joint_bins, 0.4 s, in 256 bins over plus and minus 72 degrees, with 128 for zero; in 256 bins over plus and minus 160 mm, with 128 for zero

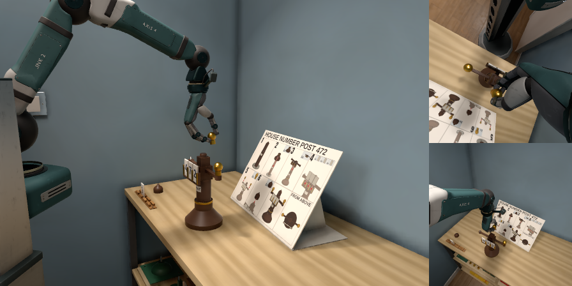R joints 53 22 94 63 -164, 361 -433 1109, 23 -57 -79, -29 74 -61, 17, tips 14 29 124, 24 61 126, 6 62 126. Torso joints 679. Base. Camera -612 -610 1278, 97 16 -19, 17 -99 0

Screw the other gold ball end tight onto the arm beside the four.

111 126 142 117 123 6 128 128 128 128 128 128 128 128 128 128 128 128 128
